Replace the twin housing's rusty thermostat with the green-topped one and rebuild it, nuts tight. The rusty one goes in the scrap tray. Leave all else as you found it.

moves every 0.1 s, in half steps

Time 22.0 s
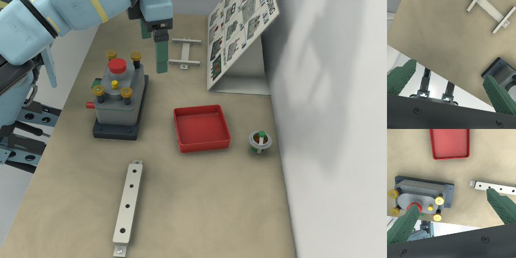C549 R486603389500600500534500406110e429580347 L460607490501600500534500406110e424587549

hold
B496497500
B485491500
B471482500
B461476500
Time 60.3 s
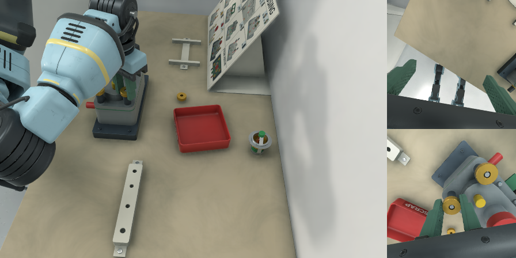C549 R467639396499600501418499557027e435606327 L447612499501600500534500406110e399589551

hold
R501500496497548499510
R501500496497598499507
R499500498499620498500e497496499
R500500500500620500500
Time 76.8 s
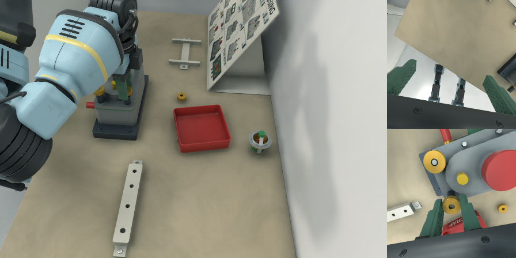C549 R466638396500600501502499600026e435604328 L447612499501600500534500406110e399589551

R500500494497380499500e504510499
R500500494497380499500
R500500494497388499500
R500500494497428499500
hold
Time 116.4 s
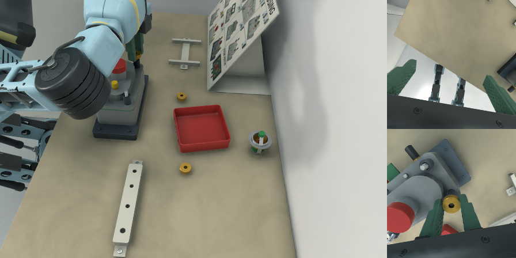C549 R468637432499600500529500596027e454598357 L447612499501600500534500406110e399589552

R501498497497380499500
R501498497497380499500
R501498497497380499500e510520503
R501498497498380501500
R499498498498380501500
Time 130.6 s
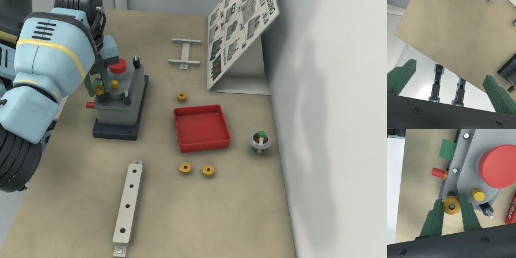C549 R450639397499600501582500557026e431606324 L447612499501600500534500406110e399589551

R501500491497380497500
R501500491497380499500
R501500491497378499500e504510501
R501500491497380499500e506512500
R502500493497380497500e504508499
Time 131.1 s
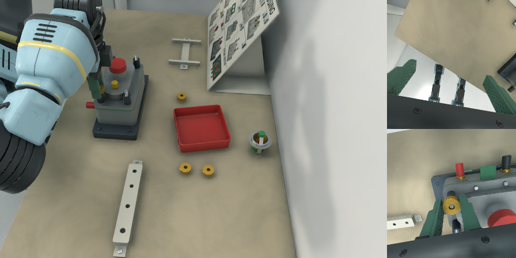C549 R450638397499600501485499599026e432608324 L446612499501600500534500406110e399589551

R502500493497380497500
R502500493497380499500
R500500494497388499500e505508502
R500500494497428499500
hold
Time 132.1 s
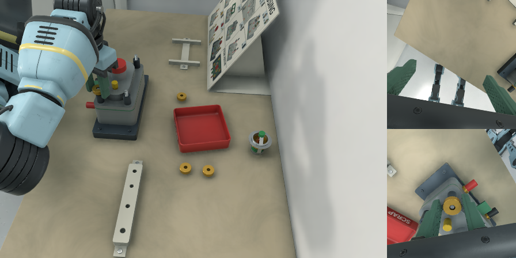C549 R450638396500600500416499555034e433609324 L447612499501600500534500406110e399589551

R500500500500616500500
R499500503502620499500e497498499
R500500500502620499500
R499500498500620500500
R500500500501620502500
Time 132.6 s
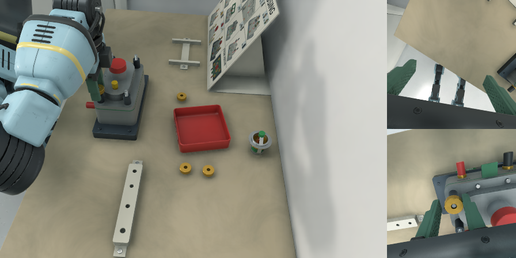C549 R450638396500600500511500599034e432608324 L447612499501600500534500406110e399589551

R500500500501620502500
R502500499502620499500e497498499
R500500500502620499500
R500500500501620502500
R500500500501620502500
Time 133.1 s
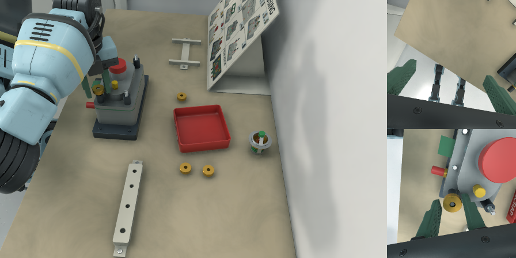C549 R450638396500600500594500535034e430606324 L447612499501600500534500406110e399589551

R500500500500620500500
R498500501502620499500e497498499
R498500501502622499500
R500500500501620502500
R500500500501620502500
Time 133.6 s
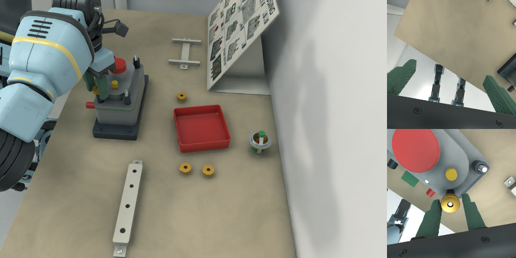C549 R450639396500600500572500431034e429604323 L447612499501600500534500406110e399589551

R500500500502620499500
R500500500502620499500e496496499
R500500500502620499500
R500500500501620502500
R501500502503620501500
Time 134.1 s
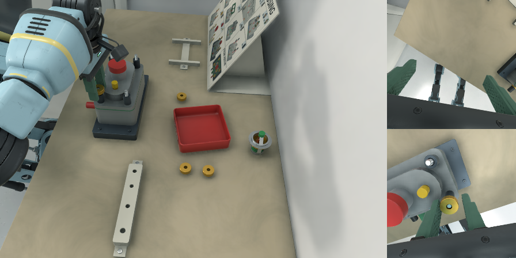C549 R450639396500600500480500402034e427601323 L447612499501600500534500406110e399589551

R500500500502620499500e496494499
R500500500500612500500
R500500500500570500500
R500500500500526500500
R500500500
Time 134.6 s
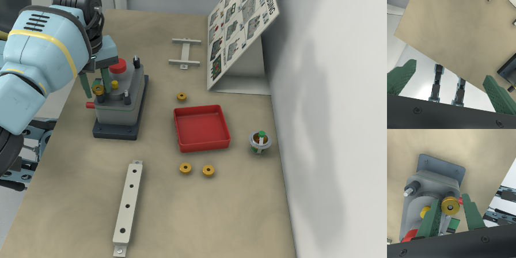C549 R450639396500600500412500452034e426599323 L447612499501600500534500406110e399589552

hold
R500500500500492500466
R500500500500450500500
R497500499498404501500
R497500499498384501500e510516498
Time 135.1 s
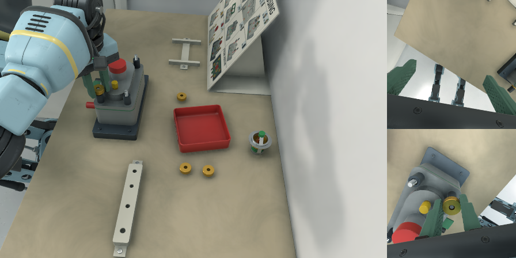C549 R451639396500600500434500425027e427600324 L447612499501600500534500406110e399589552

R497500497498380501500
R497500497498378501500
R496500495497378499500
R496500495497378499500
R496500495496378499500e509512501
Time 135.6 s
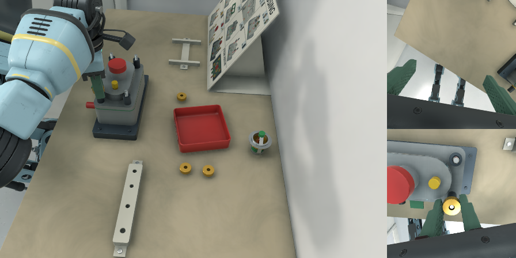C549 R451638397501600501527501404027e428603323 L447612499501600500534500406110e399589552

R495500493496378499500
R497500492496378499500
R497500491496378499500
R498500490496378499500
R498500490495378498500e507510502
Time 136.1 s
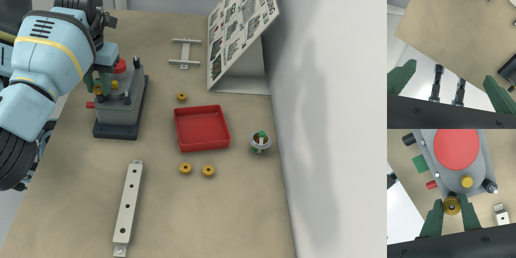C549 R450638397499600502600501493027e430605324 L447612499501600500534500406110e399589551

R500500489495378498500e509512501
R501500491497378497500e507510502
R501500491497378497500e504508501
R501500491497378497500
R503500490497380497500
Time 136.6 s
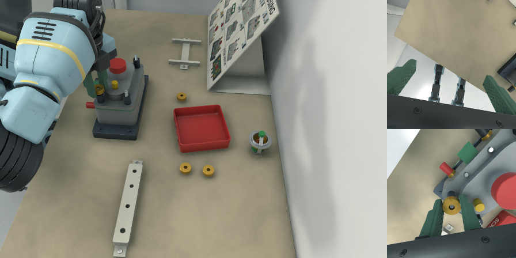C549 R450638397499600501559500581027e432607324 L446612499501600500534500406110e399589551

R503500490497380499500
R504500492497378499500
R504500492497378497500e506512500
R504500492497378497500
R504500494497378499500
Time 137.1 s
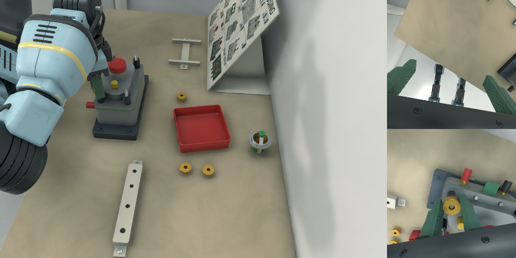C549 R450638397499600501444499583027e433609324 L446612499501600500534500406110e399589551

R502500495497388499500
R502500495497428497500
hold
hold
hold
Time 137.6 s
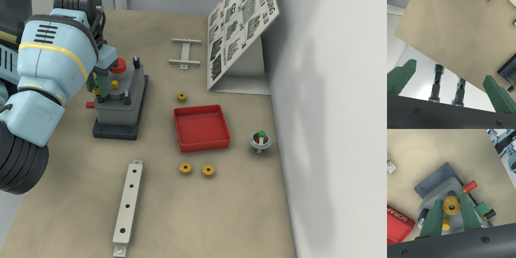C549 R450638396499600501409499542027e433609324 L446612499501600500534500406110e399589552

R502500495499548498510
R501500496499598498507e499502498
R501500497500620500500
R501500502500620500500
R503500501500620500500
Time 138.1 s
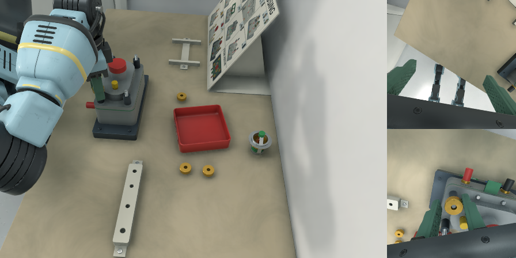C549 R450638396500600500467500594034e433608324 L446612499501600500534500406110e399589551

R502500499500620500500
R500500500502620499500
R500500500502620499500e497500497
R500500500500620500500
R500500500501620502500
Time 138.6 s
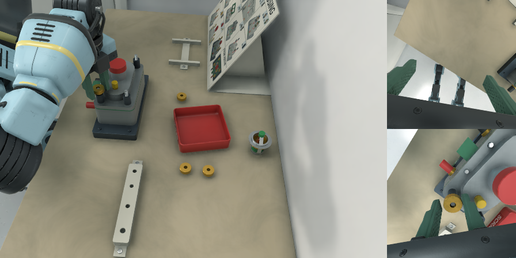C549 R450638396500600500570500571034e431607324 L447612499501600500534500406110e399589551

R500498500502620499500
R500500500502620499500
R500500500501620502500e499494503
R498500501501620502500
R500500500502620499500
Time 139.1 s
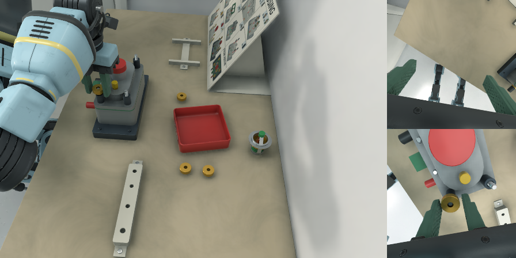C549 R450638396500600500595500468034e430604324 L447612499501600500534500406110e399589551

R500500500502620499500
R500500500503620501500e496494501
R500500500501620502500
R500500500501620502500
R500500500502620499500e494492500
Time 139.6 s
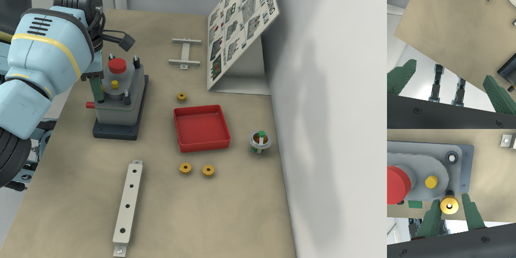C549 R450638396500600500514500401034e428602324 L447612499501600500534500406110e399589551

R500500500502620499500
R500500500500620500500e496492499
R500500500500620500500
R500500500503612501500
R500500500502570499500
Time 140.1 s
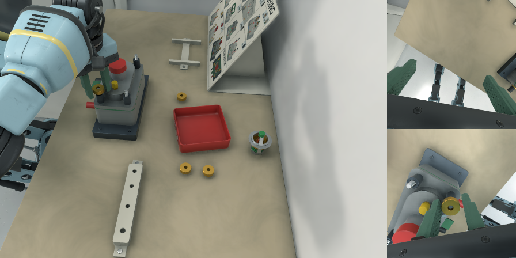C549 R450638396500600500418500442034e426599323 L447612499501600500534500406110e399589551

R500500500500526500500
hold
hold
R500500500500450500466e506510500
R500500500500400500500
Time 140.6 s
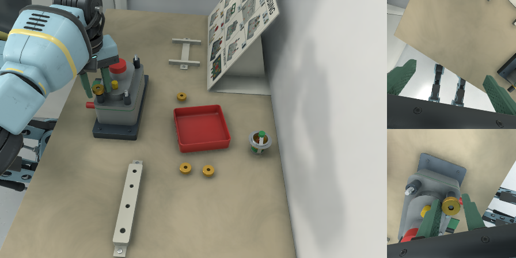C549 R450638396500600500419500441034e427600323 L446612499501600500534500406110e399589551

R500500500500382500500
R497500497497380499500
R497500497497378499500e509512501
R496500495498378501500
R496500495496380501500
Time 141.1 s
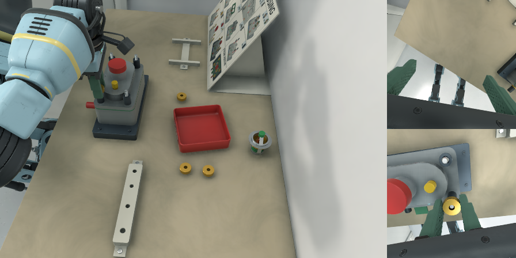C549 R451638397500600501517501401027e428603323 L447612499501600500534500406110e399589551

R495500493496380499500
R495500493496378499500e509512501
R497500492496378499500
R497500491496380499500
R498500490495380498500
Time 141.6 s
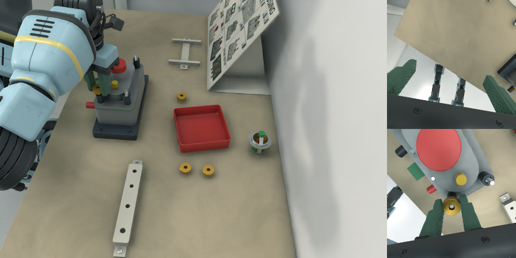C549 R450638397500600502596501472027e430605324 L447612499501600500534500406110e399589552

R498500490495380498500
R500500489495380498500e507510502
R500500489497380497500e510516503
R500500489497380497500
R503500490497380497500
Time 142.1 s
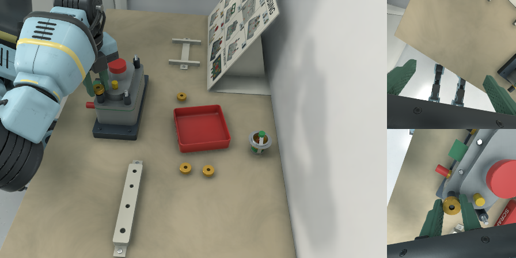C549 R450638397499600501567500574027e432607324 L446612499501600500534500406110e399589551

R503500490497380497500
R503500490497380499500
R504500492497380499500
R504500492497380497500e506512500
R504500494497380497500
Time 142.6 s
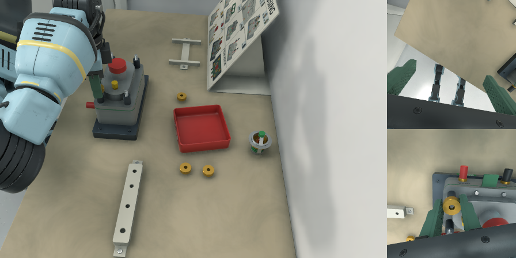C549 R450638397499600501463499593027e433608324 L446612499501600500534500406110e399589551

R504500494497380499500
R504500494497388499500
R502500495497430499500
R503500497497474499500
hold
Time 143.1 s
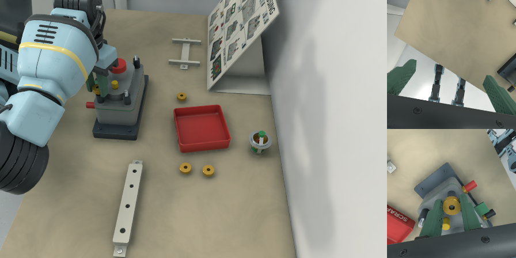C549 R450638396499600501409499542027e433609324 L446612499501600500534500406110e399589551

hold
R503500497499550498510
R501500497499600498507e500500500
R501500497499620498500
R500500500500620500500
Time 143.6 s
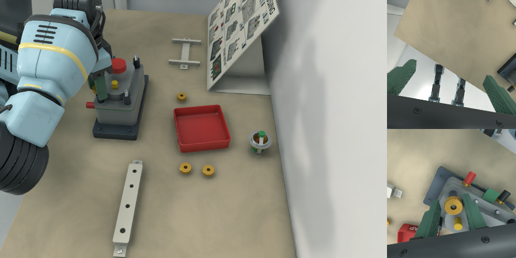C549 R450638396500600500446500584037e433609324 L447612499501600500534500406110e399589551

R500500500500620500500
R500500500502620499500
R500500500502620499500e497498499
R500500500500620500500
R500500500501622502500
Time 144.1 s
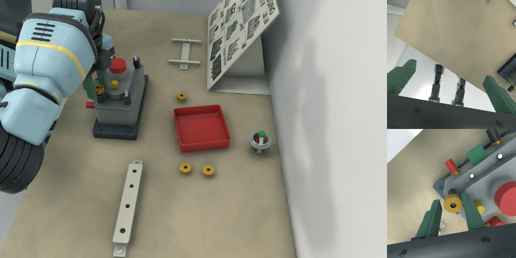C549 R450638396500600500552500585034e432607324 L446612499501600500534500406110e399589551

R500500500502620499500
R500500500502620499500
R500500500503620501500e496496499
R500500500501620502500
R500500500501620502500
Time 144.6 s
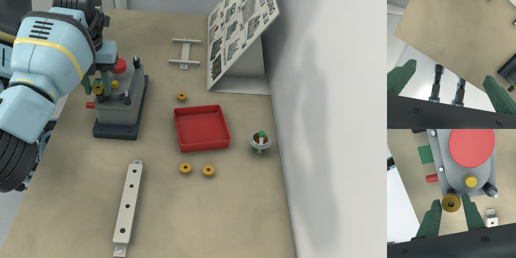C549 R450638396500600500600500490034e430605324 L447612499501600500534500406110e399589552

R500498500500620500500e495492498
R500500500502620499500
R501500502502620499500
R501500502502620499500e496492501
R500500500501620502500
